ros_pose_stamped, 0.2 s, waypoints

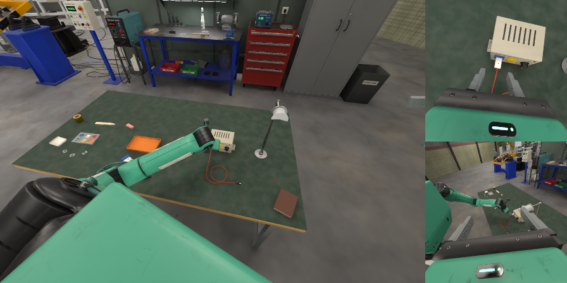R 500 -169 1383, 0 97 -25, 100 0 0, 110. L 606 330 928, 50 17 -85, 31 -95 -1, 50. Camera 126 39 1562, 60 34 -73, 49 -87 0
right_pose: {position: {x: 0.4998, y: -0.1686, z: 1.3830}, orientation: {x: -0.560, y: -0.560, z: -0.434, w: 0.430}}
right_gripper: {position: 0.1100}
left_pose: {position: {x: 0.6065, y: 0.3298, z: 0.9281}, orientation: {x: -0.950, y: -0.149, z: -0.270, w: 0.049}}
left_gripper: {position: 0.0500}

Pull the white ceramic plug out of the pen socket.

right_pose: {position: {x: 0.4989, y: -0.1682, z: 1.3833}, orientation: {x: -0.559, y: -0.560, z: -0.434, w: 0.430}}
left_pose: {position: {x: 0.6091, y: 0.3309, z: 0.9222}, orientation: {x: -0.950, y: -0.149, z: -0.271, w: 0.046}}
